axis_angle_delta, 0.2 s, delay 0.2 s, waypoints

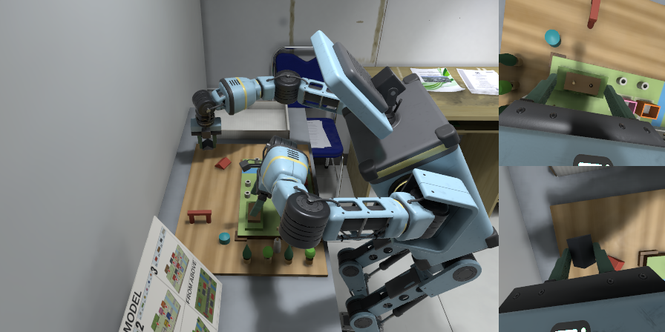R 686 -301 70, 3 -21 -98, -99 -11 -1, 41. L 498 58 101, 37 0 -93, 0 -100 0, 89. Base. Camera 473 1008 952, 3 -80 -60, -100 -3 -1

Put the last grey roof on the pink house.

right position: -9.3 9.7 2.0; rotation: 0.08 0.20 0.98 0.4; gripper: 3.6
left position: 5.7 9.2 2.0; rotation: 0.00 1.00 0.00 17.9
base: -0.1 0.0 0.0
